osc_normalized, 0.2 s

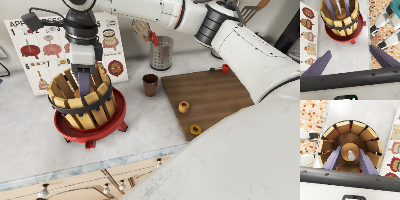R 494 -68 149, 8 27 -96, 95 -30 -1, 57. L 530 130 219, -15 -48 -86, -96 29 0, 128. Base. Head -37 48. Camera 133 -47 453, 54 -40 -74, -60 -80 0

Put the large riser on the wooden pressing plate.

[-0.007, -0.001, -0.034, -0.006, -0.011, 0.001, -0.14, 0.000, 0.000, 0.000, 0.000, 0.000, 0.000, -1.00, 0.000, 0.000, 0.000, 0.000, 0.000]
